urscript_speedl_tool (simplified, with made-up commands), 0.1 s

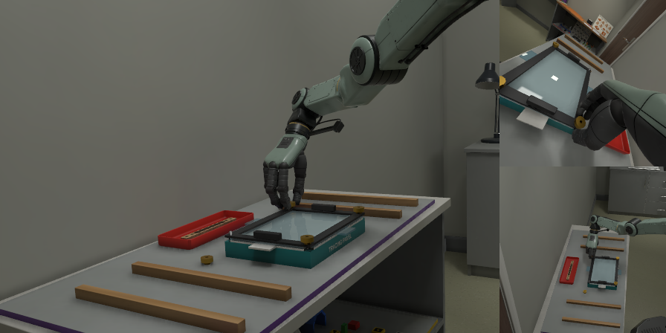R 82 292 1359, 0 100 -1, -66 0 -75, 31, tips 19 31 148, 30 81 150, 8 82 150, -13 49 80. Base. Camera 370, -1 15 99, 100 6 0

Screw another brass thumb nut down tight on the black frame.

speedl(in_tool([0.000, 0.000, 0.000, 0.00, 0.00, 0.00]), a=5)
rq_move(186)
set_thumb([0.000, 0.000, 0.000])
set_index([0.000, 0.000, 0.000])
set_middle([0.000, 0.000, 0.000])
set_ring([0.000, 0.000, 0.000])
set_base([0.000, 0.000, 0.00])
